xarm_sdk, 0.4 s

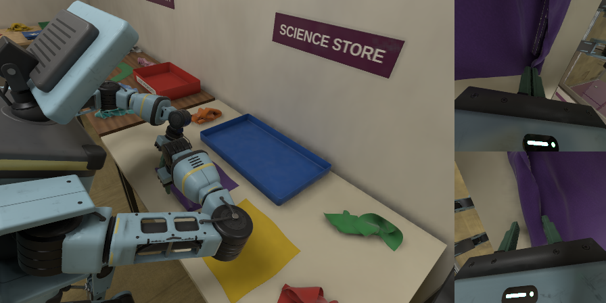R 421 -36 34, 2 26 -97, 100 -7 0, 46. L 456 113 24, -46 4 -89, -88 8 46, 2. Base. Camera 125 -643 714, 53 58 -62, 75 -66 2
right.set_servo_cartesian([420.8, -35.9, 34.4, 179.9, -15.1, 85.7])
right.set_gripper_position(358)
left.set_servo_cartesian([455.9, 112.9, 24.2, 152.4, -0.2, -94.9])
left.set_gripper_position(15)
base.move(0.0, 0.0, 0.0)

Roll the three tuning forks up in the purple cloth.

right.set_servo_cartesian([420.6, -35.8, 24.0, 179.9, -15.1, 85.8])
left.set_gripper_position(22)
